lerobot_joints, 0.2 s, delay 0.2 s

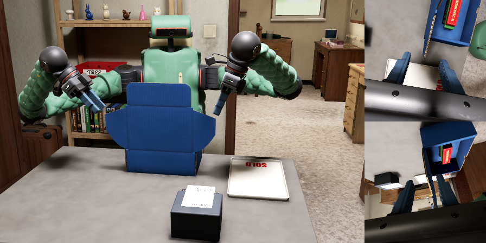R joints 78 45 -47 89 105 -89 -33, 861 -239 230, 13 66 -74, -98 19 0, 40. L joints 95 30 -67 68 -76 103 -57, 933 150 239, -7 -37 -93, -98 20 0, 52. Torso joints 448. Base. Camera 2054 12 550, -95 2 -30, 3 100 -1
{"right_j1.pos": 78.4, "right_j2.pos": 44.8, "right_j3.pos": -47.3, "right_j4.pos": 89.3, "right_j5.pos": 105.2, "right_j6.pos": -89.3, "right_j7.pos": -33.0, "right_grip.pos": 36, "left_j1.pos": 95.0, "left_j2.pos": 29.5, "left_j3.pos": -67.2, "left_j4.pos": 68.1, "left_j5.pos": -75.9, "left_j6.pos": 103.2, "left_j7.pos": -56.6, "left_grip.pos": 47, "t1.pos": 448.4, "forward.pos": 0.0, "left.pos": 0.0, "turn_left.pos": 0.0}

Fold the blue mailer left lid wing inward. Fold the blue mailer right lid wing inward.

{"right_j1.pos": 76.7, "right_j2.pos": 43.7, "right_j3.pos": -47.9, "right_j4.pos": 90.6, "right_j5.pos": 103.6, "right_j6.pos": -87.2, "right_j7.pos": -32.1, "right_grip.pos": 33, "left_j1.pos": 92.9, "left_j2.pos": 29.8, "left_j3.pos": -67.6, "left_j4.pos": 70.6, "left_j5.pos": -76.7, "left_j6.pos": 100.9, "left_j7.pos": -55.1, "left_grip.pos": 32, "t1.pos": 448.4, "forward.pos": 0.1, "left.pos": 0.0, "turn_left.pos": 0.0}
